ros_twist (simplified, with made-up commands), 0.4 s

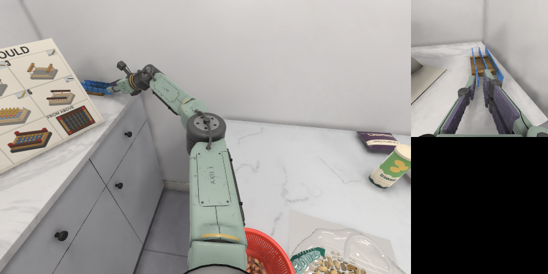R 919 516 44, 24 89 -38, 97 -26 0, 15. Base. Head 9 43. Camera 238 12 450, 73 11 -68, 15 -99 0

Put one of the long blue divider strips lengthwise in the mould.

twist: {linear: {x: 0.004, y: 0.046, z: -0.022}, angular: {x: 0.00, y: 0.00, z: 0.00}}
gripper: {position: 0.015}
cmd_vel: {linear: {x: 0.000, y: 0.000}, angular: {z: 0.000}}
head: {pan: 0.00, tilt: 0.00}
